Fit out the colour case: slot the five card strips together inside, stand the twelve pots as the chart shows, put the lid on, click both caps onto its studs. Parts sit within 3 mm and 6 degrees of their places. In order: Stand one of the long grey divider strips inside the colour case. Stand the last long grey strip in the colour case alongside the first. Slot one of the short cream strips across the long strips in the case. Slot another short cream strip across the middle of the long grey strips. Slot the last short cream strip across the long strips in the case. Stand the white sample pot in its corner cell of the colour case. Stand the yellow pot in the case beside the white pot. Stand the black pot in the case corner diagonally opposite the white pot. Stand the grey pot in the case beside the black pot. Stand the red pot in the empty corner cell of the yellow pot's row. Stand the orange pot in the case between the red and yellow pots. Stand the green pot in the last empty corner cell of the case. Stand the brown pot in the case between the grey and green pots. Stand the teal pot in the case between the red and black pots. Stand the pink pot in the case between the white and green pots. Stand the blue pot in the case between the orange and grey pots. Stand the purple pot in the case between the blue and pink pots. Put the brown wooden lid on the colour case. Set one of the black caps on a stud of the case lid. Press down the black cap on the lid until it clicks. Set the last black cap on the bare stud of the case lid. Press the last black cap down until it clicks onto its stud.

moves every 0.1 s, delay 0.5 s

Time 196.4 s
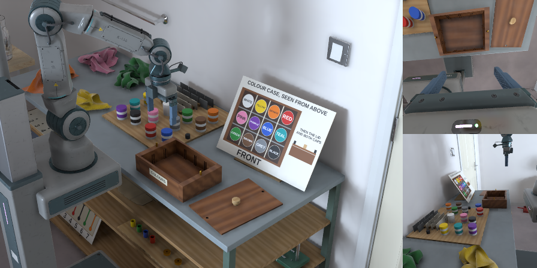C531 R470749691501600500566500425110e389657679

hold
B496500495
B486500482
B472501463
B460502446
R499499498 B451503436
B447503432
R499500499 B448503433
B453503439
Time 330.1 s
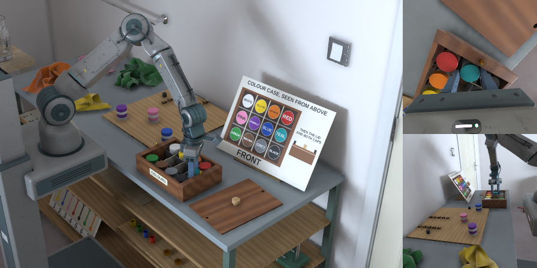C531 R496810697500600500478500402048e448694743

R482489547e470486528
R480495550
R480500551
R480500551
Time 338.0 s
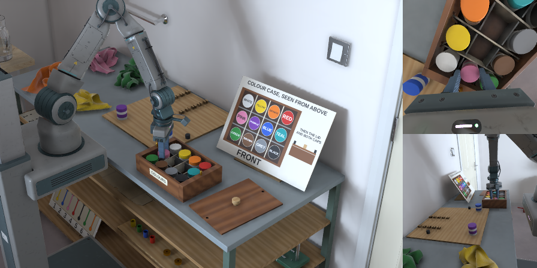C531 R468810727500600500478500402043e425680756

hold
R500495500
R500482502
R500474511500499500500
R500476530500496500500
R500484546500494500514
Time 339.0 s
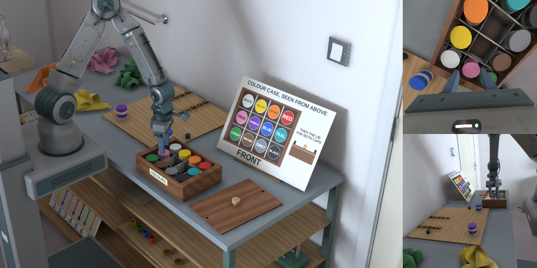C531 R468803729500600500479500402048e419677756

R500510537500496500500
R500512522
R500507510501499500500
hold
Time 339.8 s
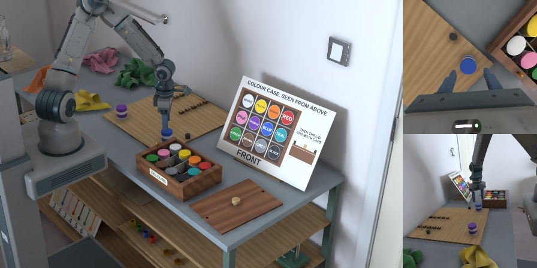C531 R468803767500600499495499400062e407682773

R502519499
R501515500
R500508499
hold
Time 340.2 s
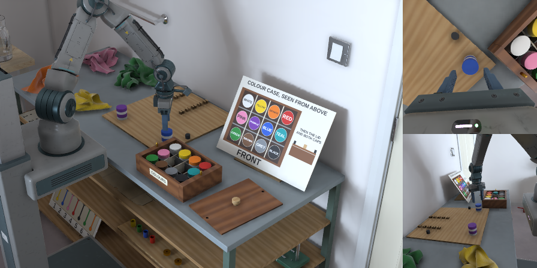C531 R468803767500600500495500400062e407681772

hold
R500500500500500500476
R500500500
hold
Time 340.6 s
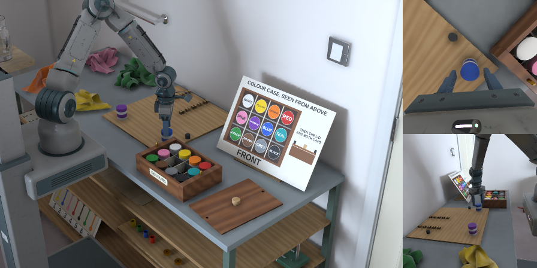C531 R469810767500600500495500400062e411685774

hold
R500497500
R500486500500500500494
R500473499
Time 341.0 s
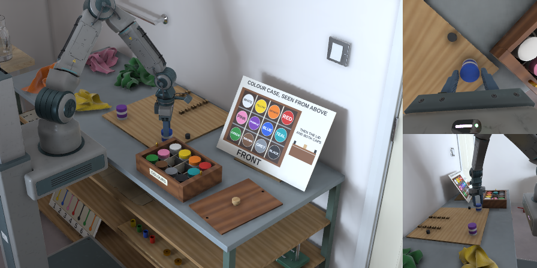C531 R469811767500600500495500400043e412685774

R502460493e480482489
R505455485
R508461472
R512472459
R515485451
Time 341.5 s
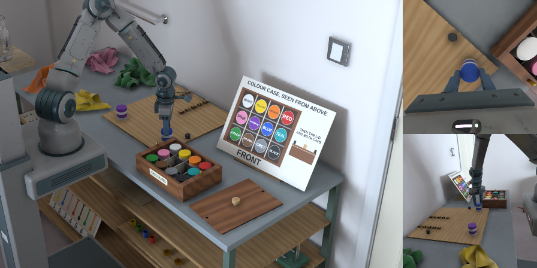C531 R469807767500600500495500400043e409682772

R516494449
R515499448
R515500448e524503485
R516500447e525505486
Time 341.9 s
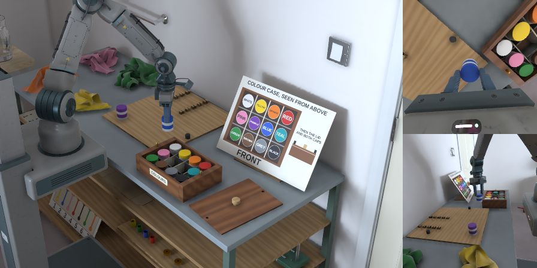C531 R471792761500600500496500400043e404676766

R516500448
R516501448
R514504451
R510510465
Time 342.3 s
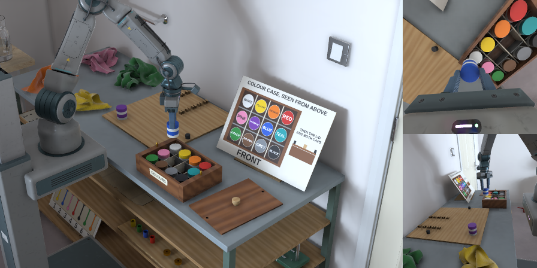C531 R477787739500600500495500400043e411673757

R506515481
R502511493
R501504498
hold
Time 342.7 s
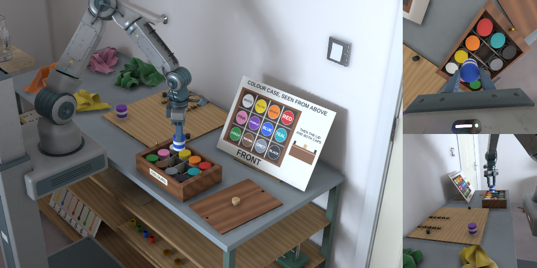C531 R485788714500600500495500400043e425676747

hold
R500508501
R499516500
R499522500
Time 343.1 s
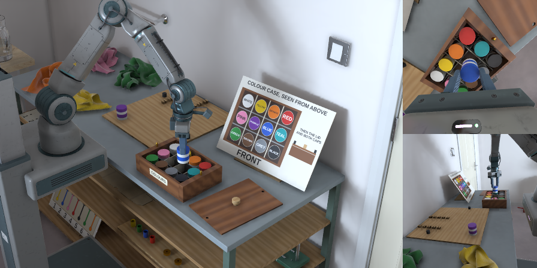C531 R487793707500600500495500400043e430678745

R500524500e514513502
R500525500
R500524500
R500519500
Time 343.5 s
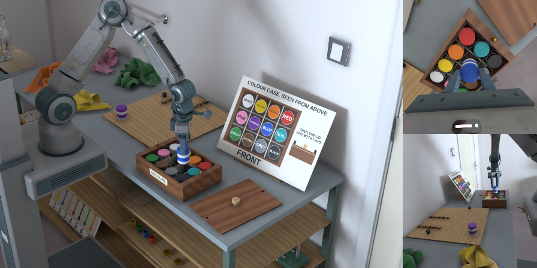C531 R487795707500600500495500400043e432680745

R500514500
R500507500
R500502500
R500500500
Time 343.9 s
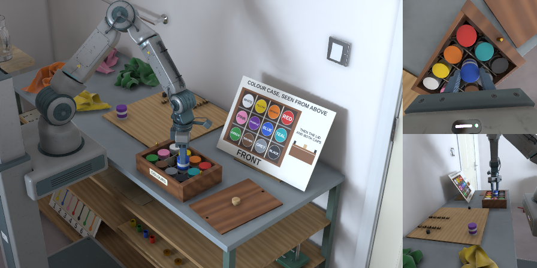C531 R487805707500600500495500400043e438685745

hold
R500500500500500500510
R500500500500500500505
R500498500
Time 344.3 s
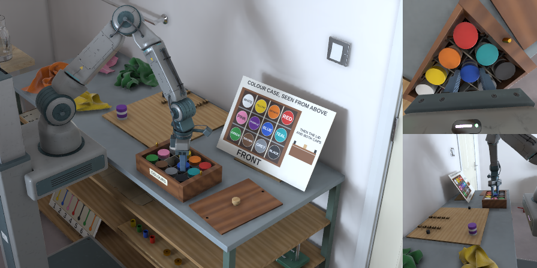C531 R487810707500600500495500400043e440687745

R500487501
R498476504
R488474518
R479479532500500500514e467481518
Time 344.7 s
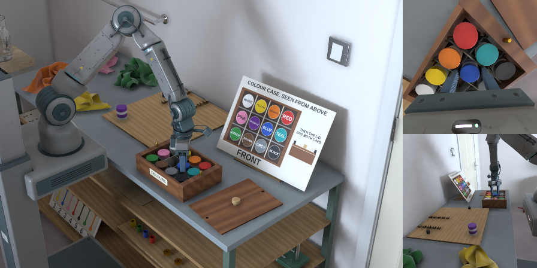C531 R487810707500600500495500400051e441687745

R474488542
R472496544
R472500544
R471500545
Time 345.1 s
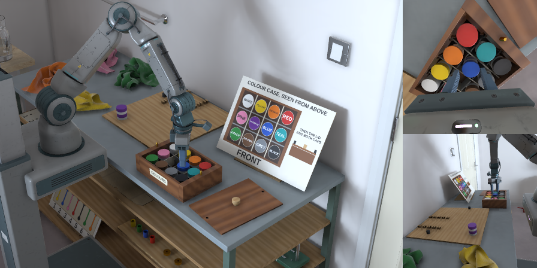C531 R485802710500600500495500400048e434682746

R471500546e468493517
R472500545e468495517
R472500545e468496514
R472500545e469497513
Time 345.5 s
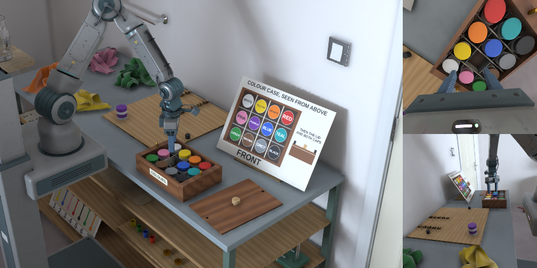C531 R474799728500600500495500400062e420676754

R472500545
R472500545
R471500545
R472500545
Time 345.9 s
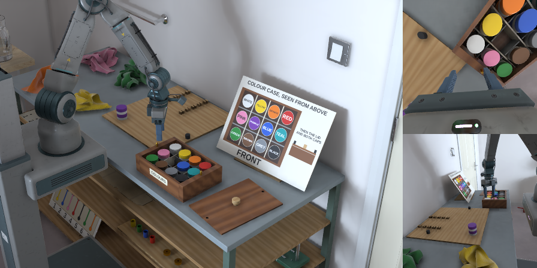C531 R463799745500600500495500400062e409674759

R472500545e470504513
R472500545
R472500545
R472500545
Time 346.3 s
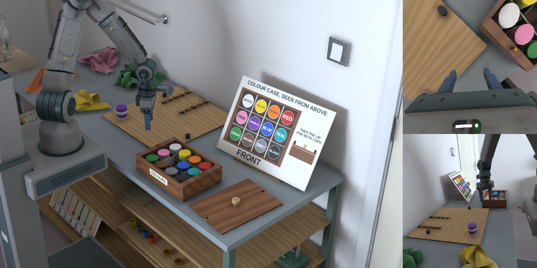C531 R449799766500600500495500400062e393672765

R472499545
R472500545e473511512
R472502544
R474504542
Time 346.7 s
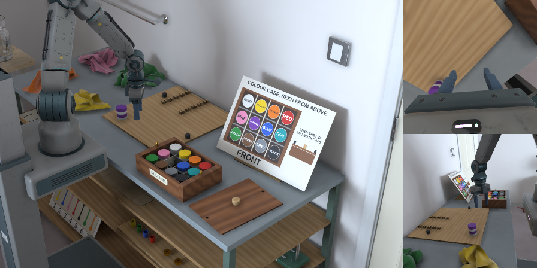C531 R437799786500600500495500400062e380674771

R480508532
R487512521
R494509510500500500500
hold
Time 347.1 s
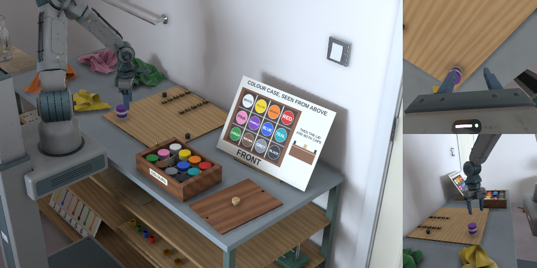C531 R426799802500600500495500400062e372677774

hold
hold
hold
hold
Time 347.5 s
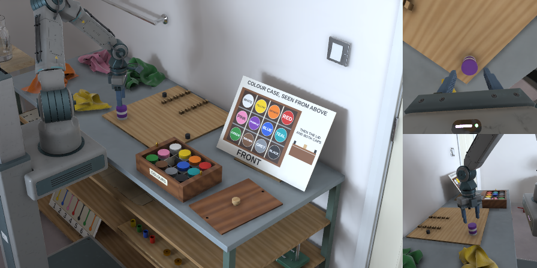C531 R418803815500600500495500400062e365683780

R501508499
R502517498
R501519498
R500514499
R500508499
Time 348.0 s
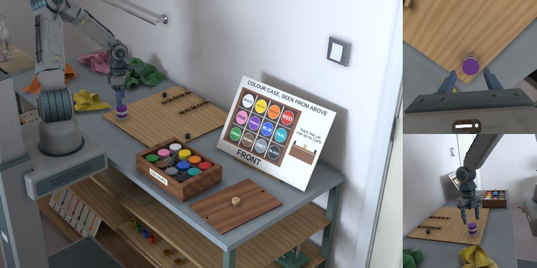C531 R418803815500600500495500400062e365683780

hold
hold
R500499500500500500476
hold
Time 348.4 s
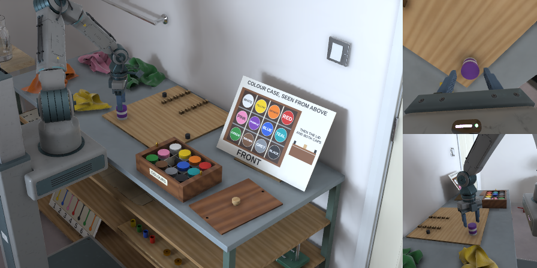C531 R419809814500600500495500400062e367686783

hold
hold
R500498500
R500486500500500500494
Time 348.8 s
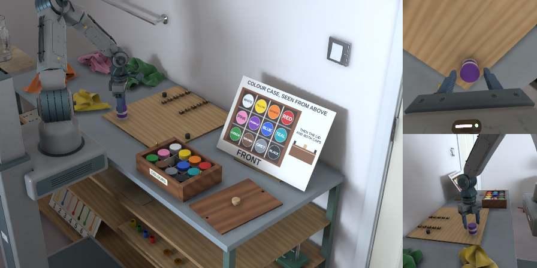C531 R419811814500600500495500400062e368687784

R501471499e491486485
R504459493e491479477
R509454485e496475471
R516461472e504475470
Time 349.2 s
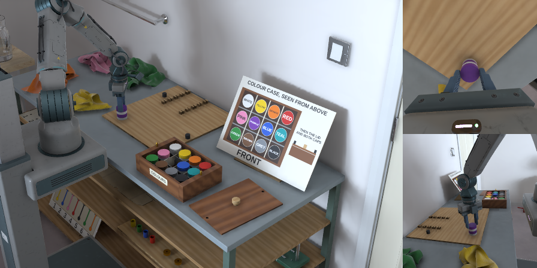C531 R419811814500600500495500400043e368687784

R523473461e512478473
R527487455e518483479
R529495452e521487484
R529499451e522490486
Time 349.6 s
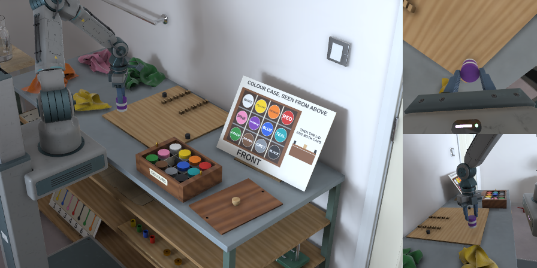C531 R420795811500600500496500400043e365678774

R529500452500500500500e523492487
R528501452e524494488
R528500452e524495489
R529500452e525496490
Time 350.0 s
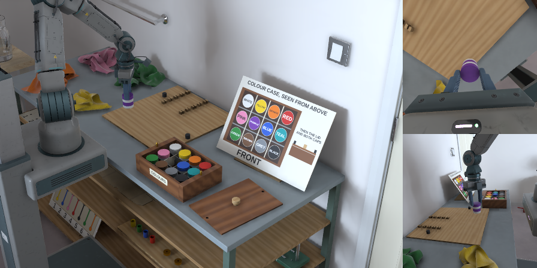C531 R430788796500600500496500400043e370672766

R529500452e526498491
R529500452e527499491
R529500452e528501492
R529500452e529503493
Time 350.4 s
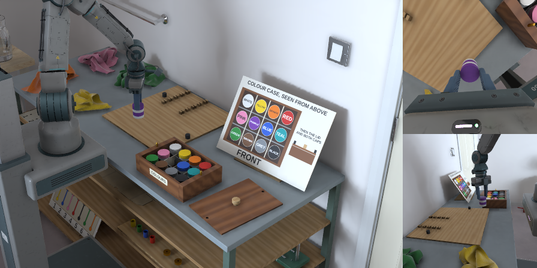C531 R444788773500600500496500400043e382667759

R529500452e530504493
R529499452e531505492
R529500452e532507491
R529501452e534509490
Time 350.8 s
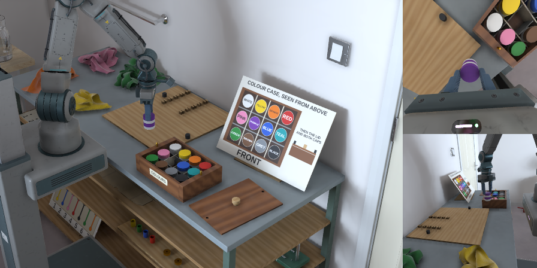C531 R455788755500600500496500400043e391667756

R527503455e534510490
R519510467e530511493
R511516482e523511497
R505511493e513507499
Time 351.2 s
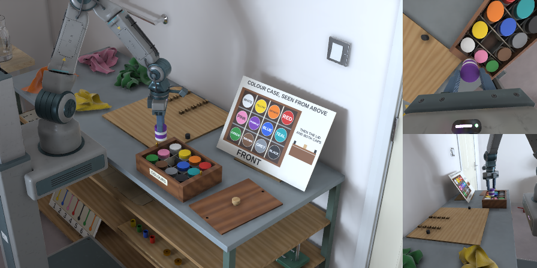C531 R469788732500600500496500400043e408669751

R501504498e504502500
hold
hold
R500507501
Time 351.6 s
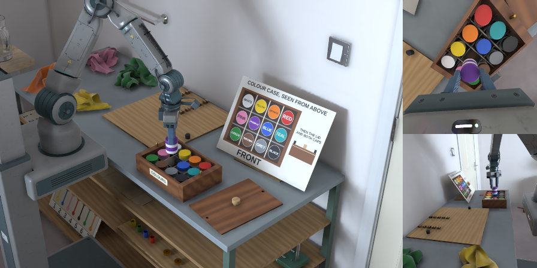C531 R477792717500600500496500400043e420674748

R500515501
R500521501
R500524500
R500525500
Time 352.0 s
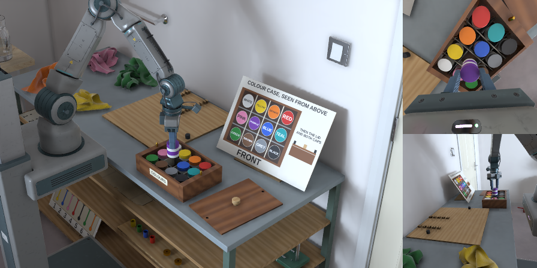C531 R478793717500600500496500400043e421674748

R500524500
R500519500
R500514500
R500507500
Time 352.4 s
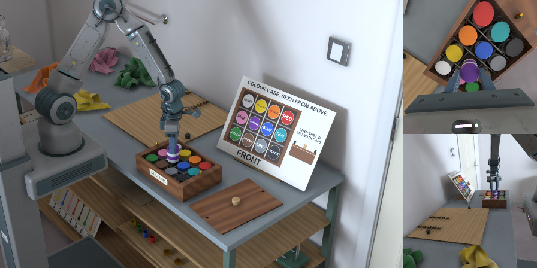C531 R478800717500600500496500400043e425676749

hold
hold
R499500500500500500510
R499500500500500500505
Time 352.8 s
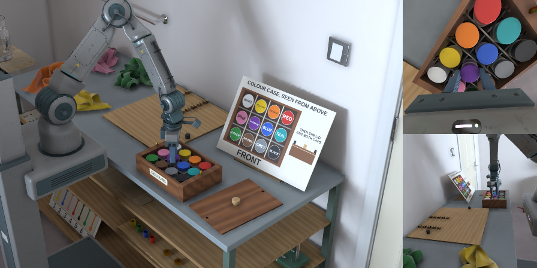C531 R478810717500600500495500400043e433682748

R500500500
hold
R500493500
R501481499e488492503
R509474493500503500500e490493502
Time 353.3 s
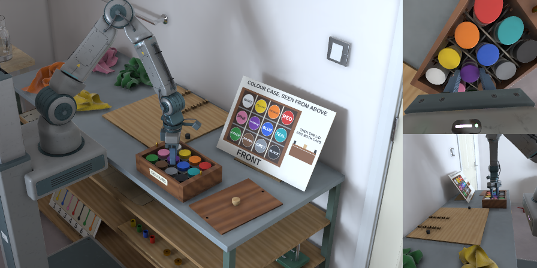C531 R478810717500600500495500400045e433682748

R522476481500508500500e502500498
R533484471500512500500e517510494
R538492466500516500500e527519492
R539498465500518500500e531524490
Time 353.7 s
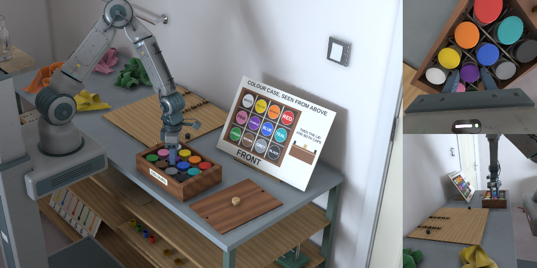C531 R478808717500600500495500400048e431680749

R539500464500518500500e532526488
R540500464500518500500e532526485
R540500465500518499500e531527483
R540500465500518499500
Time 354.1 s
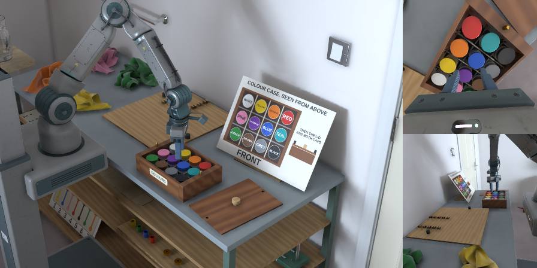C531 R488799709500600500483500402048e436684747

R539500465500518500500
R539500465500518500500
R539502465499518499500
R536508468499517499500
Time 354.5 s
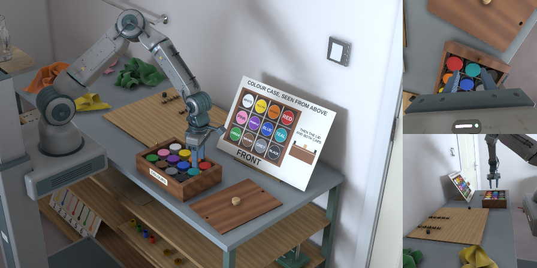C531 R502799695499600500460500408048e446692743

R532519472500516499500e521539471
R522527481500513499500e516535479
R510528492500507499500e509523490
R502519499e504511498
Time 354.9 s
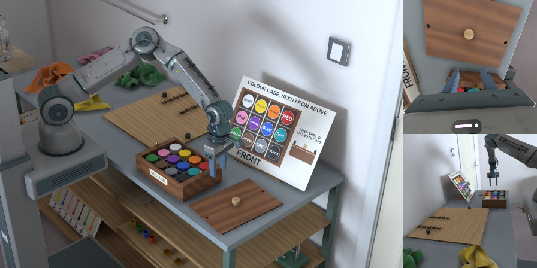C531 R519799681499600500437500422048e459705733

R500509501
R500502500500500500500
hold
hold
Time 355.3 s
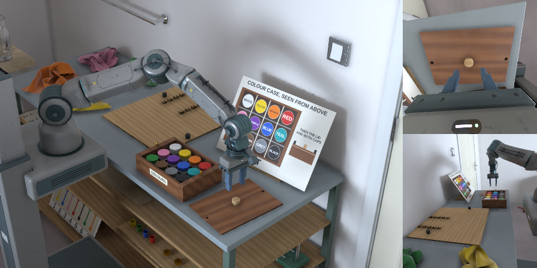C531 R532806669499600500421499439048e467720721

R500507501
R500514502
R500521502
R500522501
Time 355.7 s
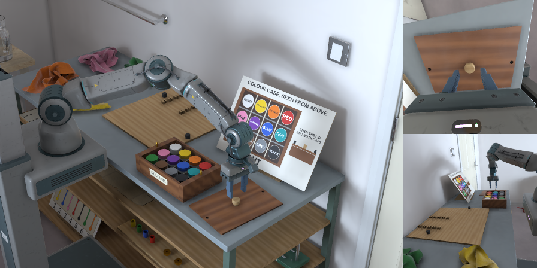C531 R533811669500600500420500441048e468723720

R500518500
R499512500
R499505500
hold
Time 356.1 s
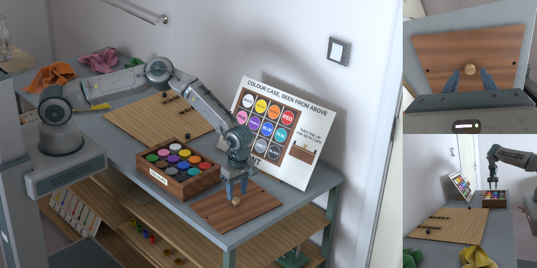C531 R533817669500600500420500440048e469726720

hold
R500500500500500499460
R500500500500500499460
R500500500500500500463
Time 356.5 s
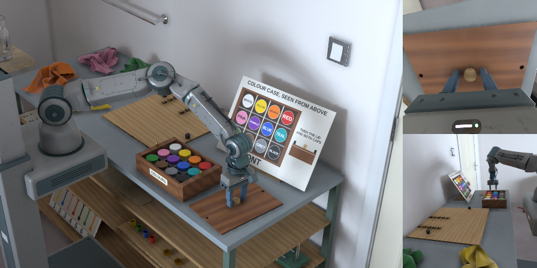C531 R533822669500600500420500440048e470729720

hold
R500492500
R500479500
R500463500
R500451501e493477505
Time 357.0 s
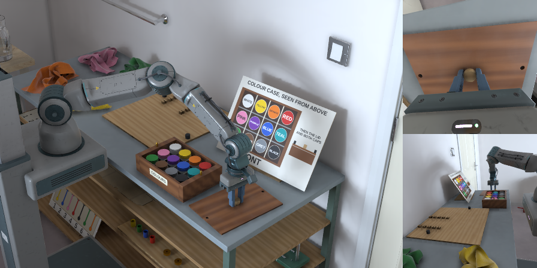C531 R533822669501600500420501440027e470728720

R498450502500497500500
R495458504500493500500
R491470506500489500500
R489482508500484500500
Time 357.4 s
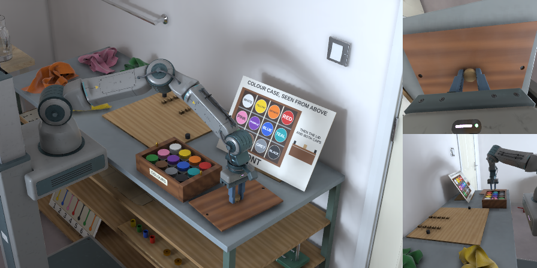C531 R533817669500600500420500440027e469726720

R487491511500482500500
R486496511500481500500
R486497511500481500500
R486498510500482500500e492488509
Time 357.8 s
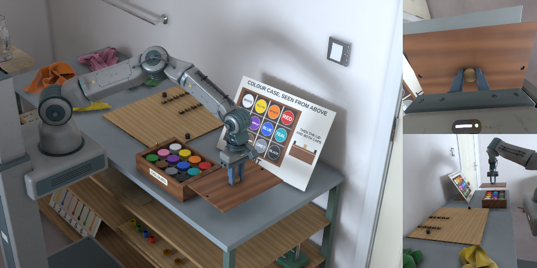C531 R531797670501600500426501433027e464713723

R486499511500482501500
R486500512500481501500
R485500511500481500500
R485499510500482500500
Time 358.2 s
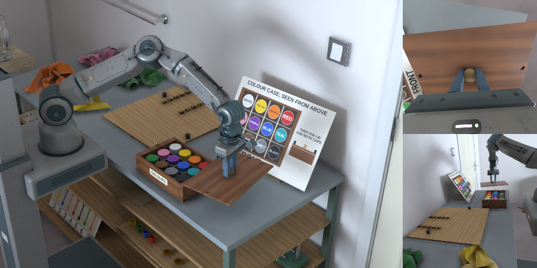C531 R525794675501600500447501415027e460706727

R486499511500482500500
R486499511500481500500
R486499511500481500500
R485499511500482500500
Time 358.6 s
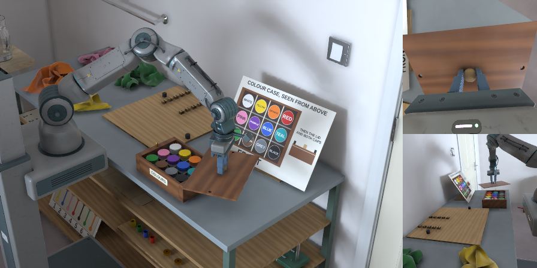C531 R519794680500600500472500404027e456700730

R485500511500482500500e489488505
R486499511500481500500
R486499511500481500500
R486499511500482500500
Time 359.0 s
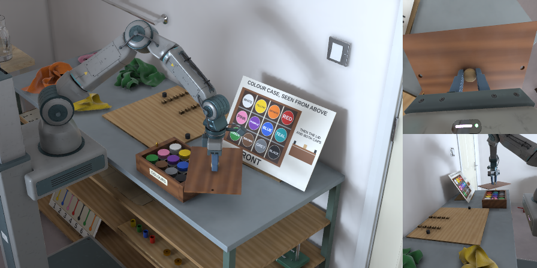C531 R513794684501600500500500400027e451694731

R486499510500482500500
R486499511500482500500
R485500511499481500500
R485500512500481500500
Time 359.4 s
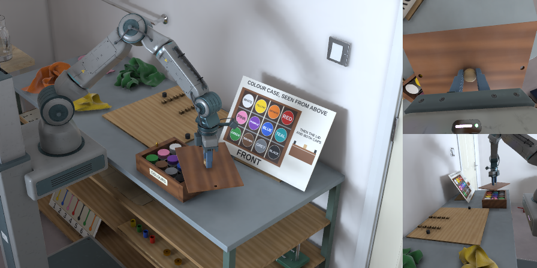C531 R507794689501600500528500404027e447689732

R485502512500484501500
R485505511500489500500
R488505509500493500500
R493502505
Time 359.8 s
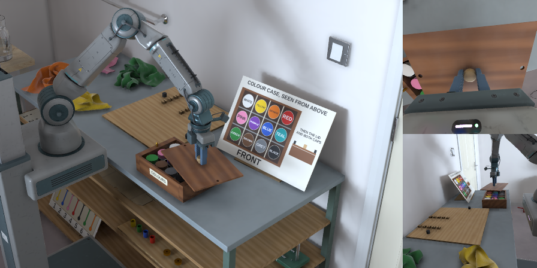C531 R502794693501600500549499413027e443684732

hold
hold
hold
R495499505e497499506
